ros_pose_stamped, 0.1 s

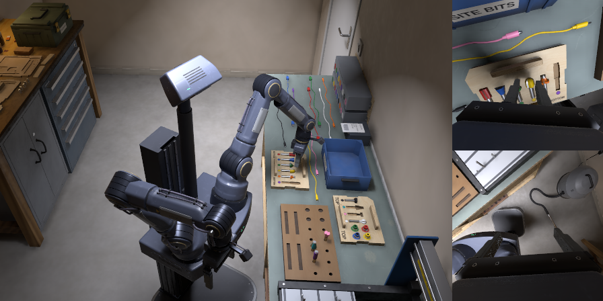R 312 -318 358, 0 0 -100, 0 -100 0, 110. L 216 528 70, 2 -15 -99, 15 -98 15, 32. Base. Camera 686 -892 1426, -39 64 -66, 85 52 0
right_pose: {position: {x: 0.3117, y: -0.3176, z: 0.3578}, orientation: {x: 1.000, y: 0.000, z: -0.001, w: 0.000}}
right_gripper: {position: 0.1100}
left_pose: {position: {x: 0.2160, y: 0.5280, z: 0.0698}, orientation: {x: 0.994, y: 0.077, z: 0.003, w: 0.076}}
left_gripper: {position: 0.0322}
base: {forward: 0.0000, left: 0.0000, turn_left: 0.000}

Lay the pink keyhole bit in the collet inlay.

right_pose: {position: {x: 0.3117, y: -0.3176, z: 0.3578}, orientation: {x: 1.000, y: 0.000, z: 0.000, w: 0.000}}
left_pose: {position: {x: 0.2612, y: 0.4734, z: 0.0739}, orientation: {x: 0.991, y: -0.018, z: 0.076, w: 0.107}}
